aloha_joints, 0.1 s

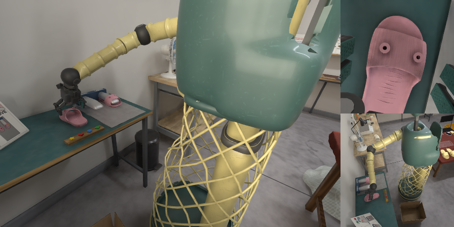R joints 78 -3 67 77 55 67 97, 755 261 850, 43 -2 -90, -3 -100 1, 112. Torso joints 832. Base. Camera -171 645 1289, 47 -75 -46, -83 -56 7
[1.365, -0.046, 1.169, 1.348, 0.961, 1.165, 1.685, 1.00, 0.832, 0.000, 0.000, 0.000]

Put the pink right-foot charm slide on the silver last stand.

[1.335, -0.058, 1.154, 1.301, 0.943, 1.133, 1.677, 1.00, 0.832, 0.000, 0.000, 0.000]
